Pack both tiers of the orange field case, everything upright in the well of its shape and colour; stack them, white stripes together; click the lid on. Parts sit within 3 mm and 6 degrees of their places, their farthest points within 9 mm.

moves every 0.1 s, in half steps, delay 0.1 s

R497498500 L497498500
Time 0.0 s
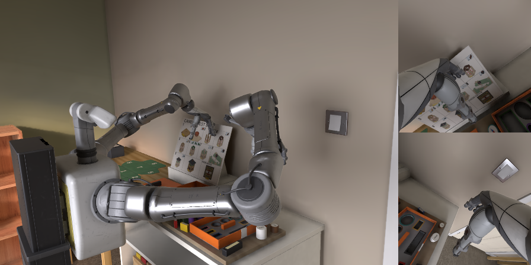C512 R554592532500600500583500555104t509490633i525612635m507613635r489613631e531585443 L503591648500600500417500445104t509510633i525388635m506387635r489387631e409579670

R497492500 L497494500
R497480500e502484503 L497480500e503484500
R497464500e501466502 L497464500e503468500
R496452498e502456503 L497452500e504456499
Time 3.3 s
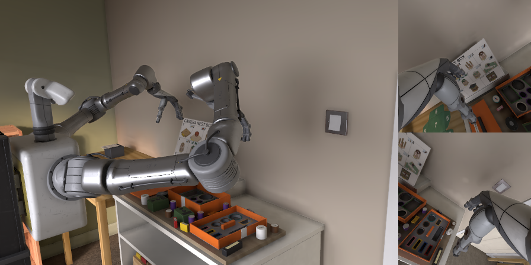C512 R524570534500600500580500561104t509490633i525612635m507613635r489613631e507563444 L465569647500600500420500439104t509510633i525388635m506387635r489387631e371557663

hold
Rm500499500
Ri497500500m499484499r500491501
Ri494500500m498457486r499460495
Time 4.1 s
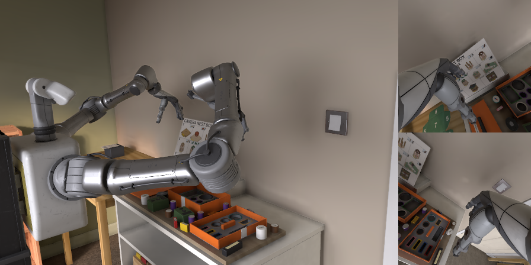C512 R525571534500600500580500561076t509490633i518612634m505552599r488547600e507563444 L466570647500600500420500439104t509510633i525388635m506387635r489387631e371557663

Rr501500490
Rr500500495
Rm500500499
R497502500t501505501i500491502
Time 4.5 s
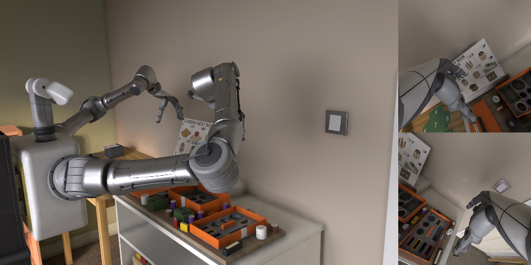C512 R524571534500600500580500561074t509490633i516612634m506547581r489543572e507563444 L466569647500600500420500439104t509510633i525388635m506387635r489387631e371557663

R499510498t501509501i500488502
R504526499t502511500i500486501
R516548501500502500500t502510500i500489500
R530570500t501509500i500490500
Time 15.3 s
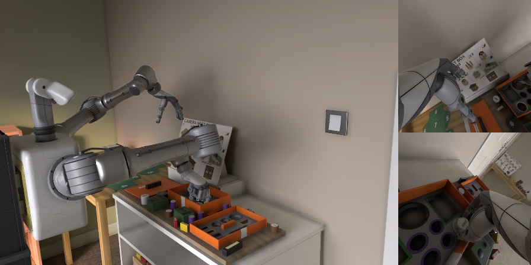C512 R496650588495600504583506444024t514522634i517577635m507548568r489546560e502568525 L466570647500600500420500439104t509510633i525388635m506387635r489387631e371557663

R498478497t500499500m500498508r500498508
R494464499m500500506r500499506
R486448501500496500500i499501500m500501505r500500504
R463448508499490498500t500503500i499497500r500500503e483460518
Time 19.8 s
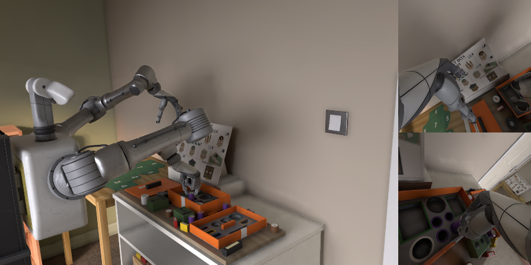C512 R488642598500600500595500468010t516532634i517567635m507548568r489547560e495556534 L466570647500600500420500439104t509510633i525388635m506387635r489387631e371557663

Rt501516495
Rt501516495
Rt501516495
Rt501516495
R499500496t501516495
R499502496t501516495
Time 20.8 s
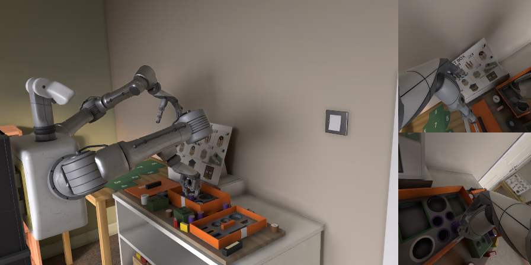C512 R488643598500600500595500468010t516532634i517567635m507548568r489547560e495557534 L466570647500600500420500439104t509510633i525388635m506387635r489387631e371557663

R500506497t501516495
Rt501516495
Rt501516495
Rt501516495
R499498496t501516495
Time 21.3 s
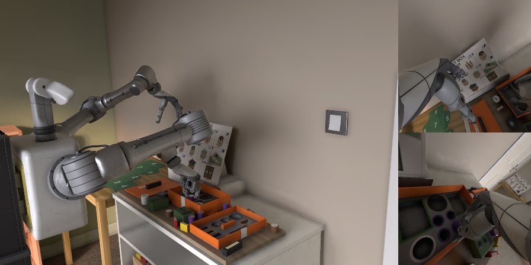C512 R488645598500600500595500468010t516532634i517567635m507548568r489547560e495558535 L466570647500600500420500439104t509510633i525388635m506387635r489387631e371557663

R499504496t501516495
R500512497499500498500t501512497i502488497
R500514497t500504499i500496499
R500510497t500499500i500501500
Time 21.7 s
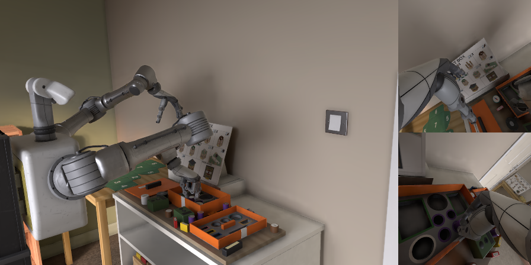C512 R488647598500600500595500468010t516532634i517568635m507548568r489547560e495559535 L466570647500600500420500439104t509510633i525388635m506387635r489387631e371557663

R499506496
Rt500499500
R499498498i500501500
Rt500497500i500503500
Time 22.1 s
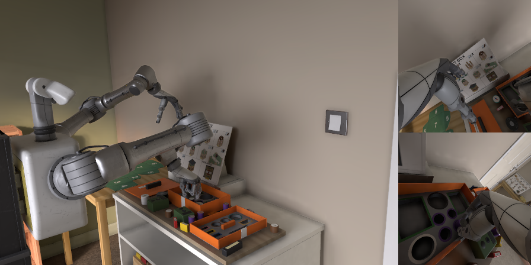C512 R488648597501600500595499468013t515530634i516569635m507548568r489547560e495560536 L466570647500600500420500439104t509510633i525388635m506387635r489387631e371557663

R499496498t499496500i500504500
R499494496t500497500m500500501r500499501
R499486496t500499500i500502500m500499506r500498505
R500474497r500499506
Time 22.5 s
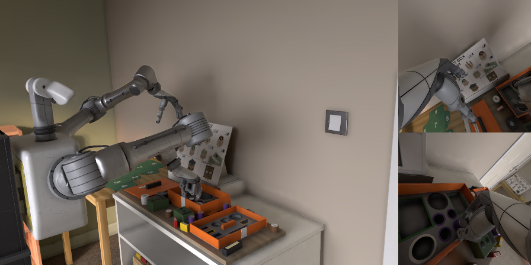C512 R488647597501600500595499468018t515527634i516573635m507548568r489546561e495560535 L466570647500600500420500439104t509510633i525388635m506387635r489387631e371557663

R498458497i500501500m499500506r500499506
R492448493500496500500t500498500i500502500m500500503r500499505
R470458480500486500500t500496500i500504500m500500502r500498505
R446476468500476500500m500500502
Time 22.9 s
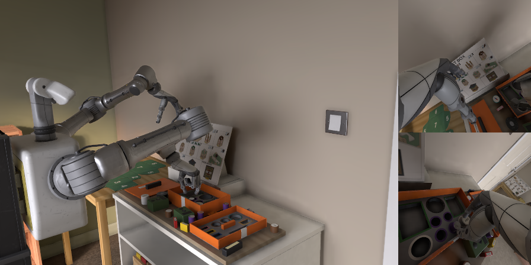C512 R487638597501600500595499470019t515526634i516576635m507547575r489544569e495555534 L466570647500600500420500439104t509510633i525388635m506387635r489387631e371557663

R437498463500470500500m500500502
R435512461500470500500m500500504
R435526461500470503500m500500502
R439534463500470503500m500500502
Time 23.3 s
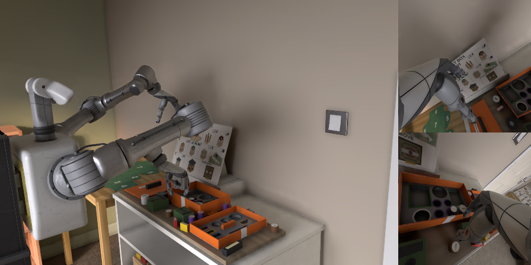C512 R473639589501600501600499492024t514523634i516578635m507547578r489543571e495550532 L466569647500600500420500439104t509510633i525388635m506387635r489387631e371557663

R454540472498478501500m500500501
R471540482498488501500
R487530492
R496520495500498500500
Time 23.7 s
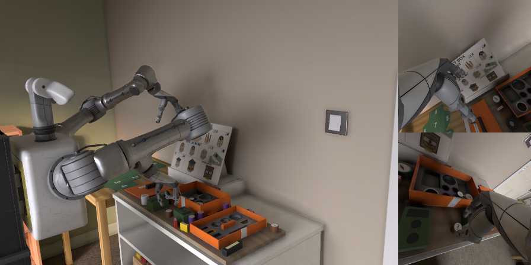C512 R464648584500600500600500506024t514523634i516578635m507547580r489543571e494554534 L466570647500600500420500439104t509510633i525388635m506387635r489387631e371557663

R500510497
hold
hold
R499508496
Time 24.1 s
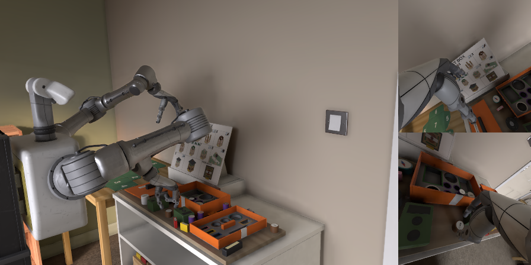C512 R464650585500600500600500506024t514523634i516578635m507547580r489543571e494556535 L466570647500600500420500439104t509510633i525388635m506387635r489387631e371557663

R499518496
R500520497
R499518498t500501500i500498500
R498512497t501504500i500495500
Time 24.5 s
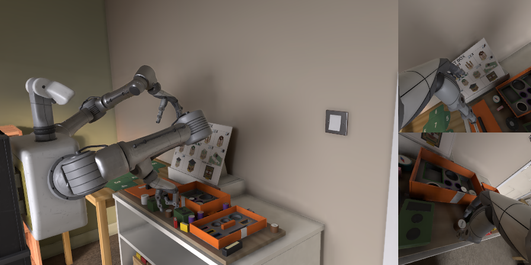C512 R464653584500600500600500506024t514523634i516578635m507547580r489543571e494558536 L466570647500600500420500439104t509510633i525388635m506387635r489387631e371557663

hold
R500500497t501504500i500495500
Ri500495500
Rt501503501i500495500
R499498498t500499500i500498499
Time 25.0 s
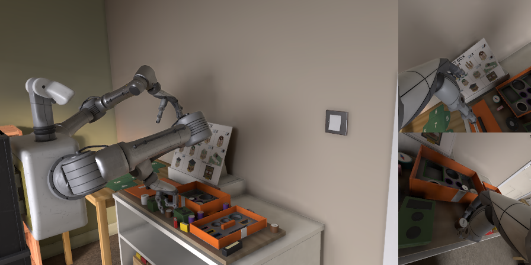C512 R464655584500600500600500506017t515527634i517573636m507547580r489543571e494560536 L466570647500600500420500439104t509510633i525388635m506387635r489387631e371557663

Rt500506499i500493498m500500499r500500499
R499496498t501513496i502487496m500500496r500500497
R500486497t501518495i502485495
R500470497t501517496m500500497r500500497
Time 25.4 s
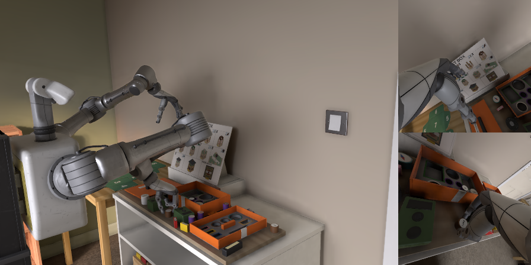C512 R464654584500600500600500506015t515528634i516570635m507547578r489543570e494560536 L466570647500600500420500439104t509510633i525388635m506387635r489387631e371557663

R498450497t501516496i502484496m500500497r500500497
R504436495t501516496m500500497r500500497
R531438479t501516496m500500497r500500497
R560450460501500502500t501516496i503484495m500500497r500501497
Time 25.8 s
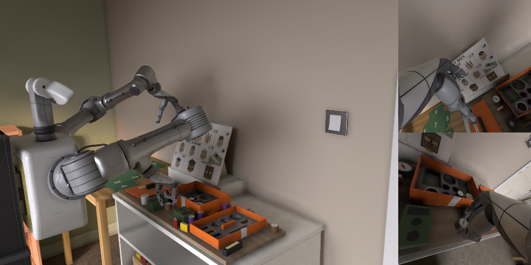C512 R464645584500600500600500506014t515529634i516570635m507547574r489543566e494553533 L466570647500600500420500439104t509510633i525388635m506387635r489387631e371557663

R578468448t501516496m500500497r500501497
R588484443t501516496m500500497r500501497
R588494443t501517496m500500497r500501498
R588498443t501517496m500501498
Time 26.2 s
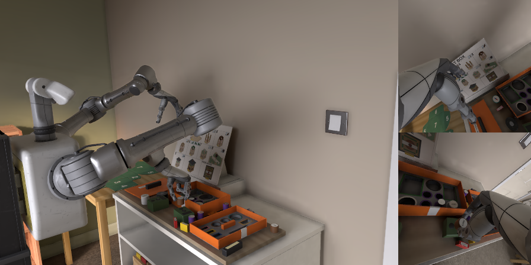C512 R480638574499600501600501506014t515529634i517570635m507547570r489544562e503546514 L466570647500600500420500440104t509510633i525388635m506387635r489387631e371557663

R588502443t501517496r500502499
R588506443t501517495
R586514442t501517495e513506418
R580522447t501517495
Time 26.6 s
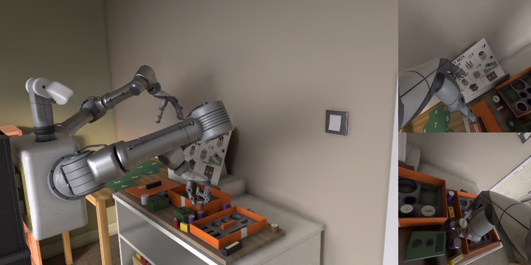C512 R499638562499600501600501507014t515529634i517570635m507548568r489546561e508546493 L466570647500600500420500439104t509510633i525388635m506387635r489387631e371557663

R553536464t501516496
R525544483t501516496
R506536495t501516496
R499524498t501516496
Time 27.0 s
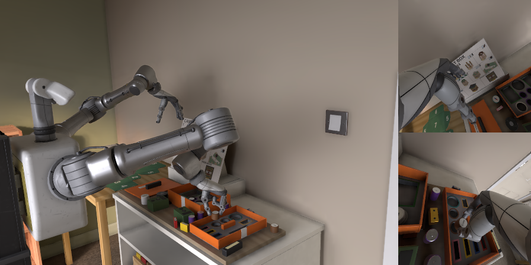C512 R511645554499600501600501507014t515529634i517570635m507548568r489547561e510550483 L466569647500600500420500439104t509510633i525388635m506387635r489387631e371557663

R497512500t501516496
Rt501516496
Rt501516496
Rt501516496
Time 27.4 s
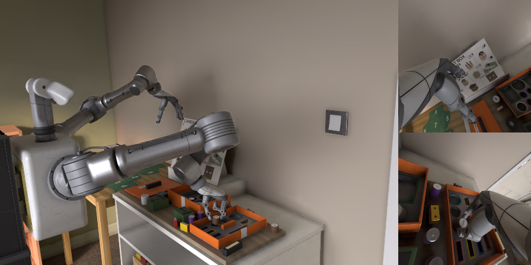C512 R512649554500600501600500506014t515529634i517570635m507548568r489547561e511552483 L466569647500600500420500439104t509510633i525388635m506387635r489387631e371557663

Rt501516496
Rt501516496
Rt501516496
Rt501516496
Rt501516496
R497500500t501516496
Rt501516495
Rt502516495
Rt502516496
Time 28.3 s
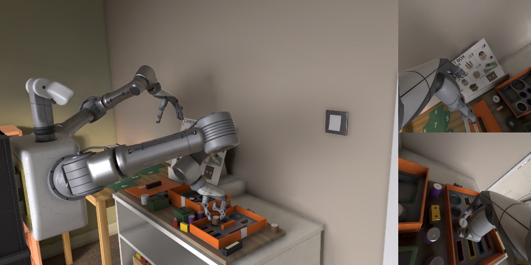C512 R512650555500600501600500506014t515529634i517570635m507548568r489547561e511552484 L466570647500600500420500439104t509510633i525388635m506387635r489387631e371557663

Rt502516496
Rt502516496
R499498498499500498500t502517496
R498502497t502517496
R498506497t502516496
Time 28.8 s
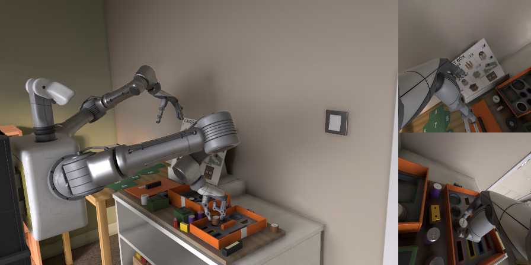C512 R512650555500600500600500506014t515529634i517570635m507548568r489547561e511552484 L466570647500600500420500439104t509510633i525388635m506387635r489387631e371557663

R499508498t502516496
R500508500t502516495
R499506498t502517495
Rt502516496
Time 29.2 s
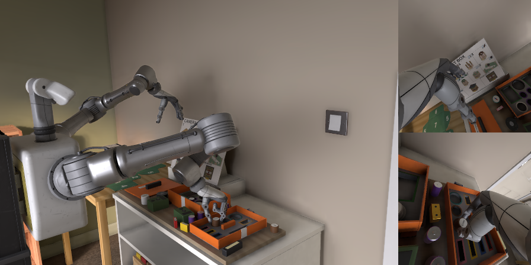C512 R512652554500600500600500506014t515529634i517570635m507548568r489547561e511553485 L466570647500600500420500439104t509510633i525388635m506387635r489387631e371557663

Rt502516496
Rt502516496
Rt502516496
R499502498t501508498i501492498
R497508500t500501500i500499500
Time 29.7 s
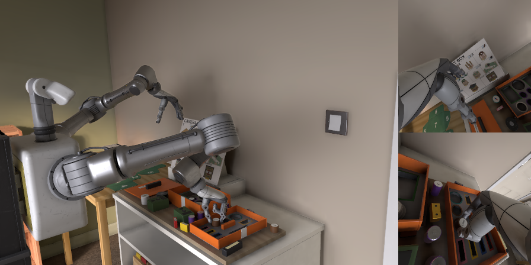C512 R512652554500600500600500506014t515529634i517570635m507548568r489547561e511554485 L466570647500600500420500439104t509510633i525388635m506387635r489387631e371557663

R497508500t500499500i500501500
hold
Rt500499500i500501500
hold
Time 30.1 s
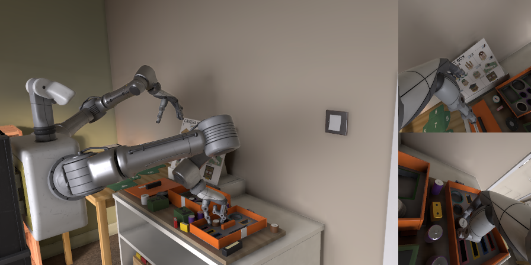C512 R512654554500600500600500506017t515527634i517572636m507548568r489547561e512555485 L466570647500600500420500439104t509510633i525388635m506387635r489387631e371557663

R499498498t499496500i500504500
R499496498i500503500
R499490498t500498500i500504500m500499503r500499503
R499480498m500499506r500499505
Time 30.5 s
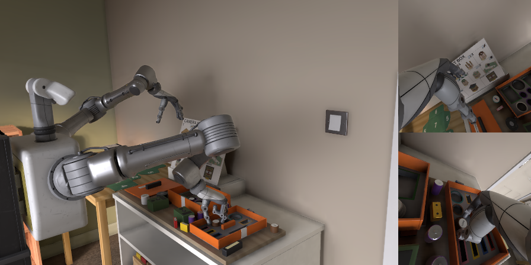C512 R512653554500600500600500506022t514523634i517575636m507548568r489546561e512555485 L466570647500600500420500439104t509510633i525388635m506387635r489387631e371557663

R494466502i499502500m500500506r500499506
R486452508500496500500m499500507r500499506
R468452524500492500500t500501500i499498499m499500507r500498506
R445462544500486500500t500506500i500493499m500499504r500499503e488478550
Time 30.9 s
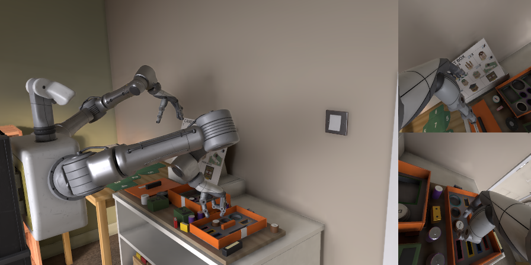C512 R510645556500600500600500508023t514524634i516578636m507547576r489545568e511551484 L466569647500600500420500439104t509510633i525388635m506387635r489387631e371557663

R439480549500484500500t500501500i500498500m500500503r500499502
R447494543500486500500t500502500i500498500m500500501
R462506526500492500500t500499500i500502500
R481512512i500501500
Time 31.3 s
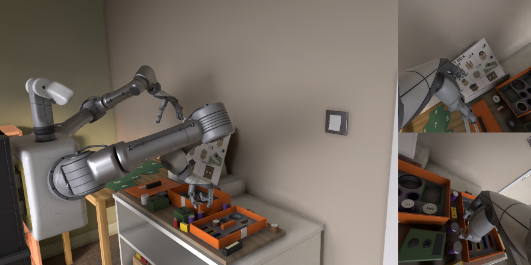C512 R498642566500600500598500519018t515526634i516574635m507547580r489543571e509547494 L466570647500600500420500439104t509510633i525388635m506387635r489387631e371557663

R494512502
R499506498
hold
R499500498
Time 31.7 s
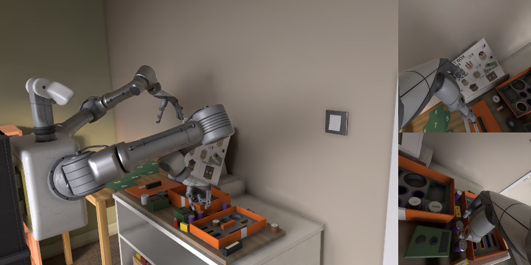C512 R497644567500600500598500519019t515526634i516575635m507547580r489543571e508549498 L466570647500600500420500439104t509510633i525388635m506387635r489387631e371557663

hold
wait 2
R500508497500498500500
R500518497
R499520498
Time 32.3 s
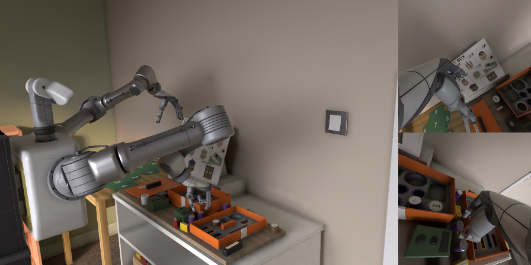C512 R497646567500600500598500520019t515526634i516575635m507547580r489543571e509550498 L466570647500600500420500439104t509510633i525388635m506387635r489387631e371557663

R499516498t500501500i500499500
R499510498t501504500i500496500
R499506498
Rt501504500i500495500
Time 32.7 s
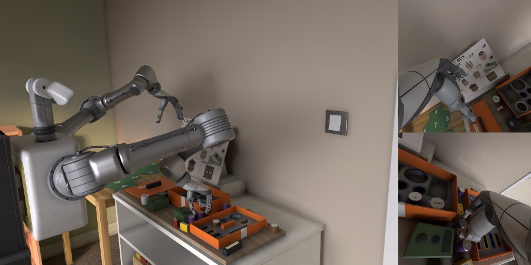C512 R497649567500600500598500520016t515528634i517573635m507547580r489543571e509552499 L466570647500600500420500439104t509510633i525388635m506387635r489387631e371557663

Rt501503500i500495500
Rt501503500i500495500
R499496498t500500501i500497500
Rt500505499i500494498m500500499
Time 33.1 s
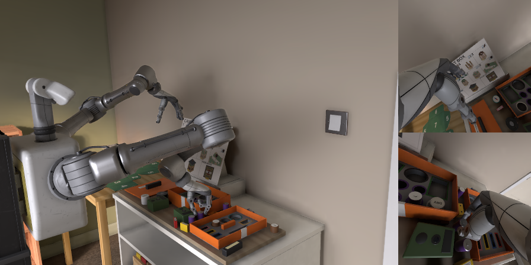C512 R497649567500600500598500520011t515531634i517569636m507547580r489543571e509553499 L466570647500600500420500439104t509510633i525388635m506387635r489387631e371557663

R499496498t501512496i502489496m500500497r500500497
R499486498t501518494i502485494m500500496
R499472498t501517495i502485495r500500497
R499452498t501516495m500500497r500500497
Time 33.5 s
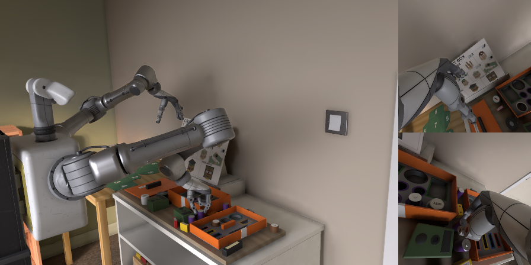C512 R497647567500600500598500520009t516532634i517568635m507547577r489543568e509552499 L466570647500600500420500439104t509510633i525388635m506387635r489387631e371557663

R497432500t501516495m500500497r500500497
R498418507t501516495m500500497r500500497
R498416524501502502500t501516495i503484495m500500497r500501497
R498444557500506500500t501515496m500500497r500501497
